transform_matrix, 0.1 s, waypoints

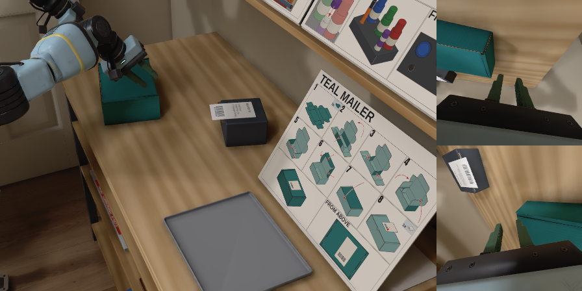R 687 -119 959, 60 20 -77, -79 0 -62, 30. L 559 190 950, 66 -2 -75, 4 100 1, 26. Base. Camera 598 -1407 1667, 17 79 -59, 98 -21 0
right matrix: 0.127 -0.787 0.603 0.687 -0.979 -0.003 0.202 -0.119 -0.157 -0.617 -0.771 0.959; gripper: 0.030
left matrix: -0.750 0.036 0.660 0.559 0.030 0.999 -0.019 0.190 -0.660 0.006 -0.751 0.950; gripper: 0.026
base: 0.000 0.000 0.000

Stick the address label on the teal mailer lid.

right matrix: 0.148 -0.739 0.657 0.722 -0.968 0.026 0.248 -0.148 -0.201 -0.673 -0.712 0.960
left matrix: -0.744 0.033 0.667 0.559 0.030 0.999 -0.016 0.190 -0.667 0.008 -0.745 0.950
